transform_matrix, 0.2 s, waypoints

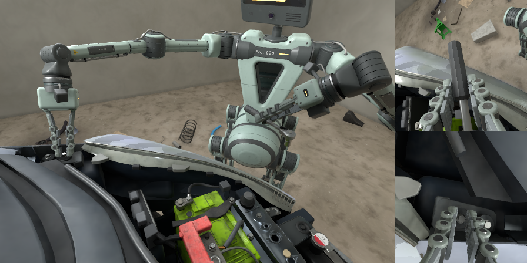R 789 -464 897, 40 15 -90, 65 -75 16, 13. L 541 27 966, -18 -71 -68, -71 57 -41, 19. Camera 1081 26 1265, -77 -28 -57, -35 94 1
right matrix: 0.650 0.646 0.401 0.789 0.650 -0.745 0.148 -0.464 0.394 0.164 -0.904 0.897; gripper: 0.013
left matrix: -0.684 -0.709 -0.175 0.541 -0.409 0.571 -0.712 0.027 0.605 -0.415 -0.680 0.966; gripper: 0.019

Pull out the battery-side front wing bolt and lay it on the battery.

right matrix: 0.593 0.707 0.384 0.789 0.703 -0.688 0.180 -0.465 0.392 0.163 -0.905 0.902; gripper: 0.000
left matrix: -0.682 -0.711 -0.168 0.541 -0.415 0.566 -0.712 0.028 0.602 -0.416 -0.682 0.968; gripper: 0.000
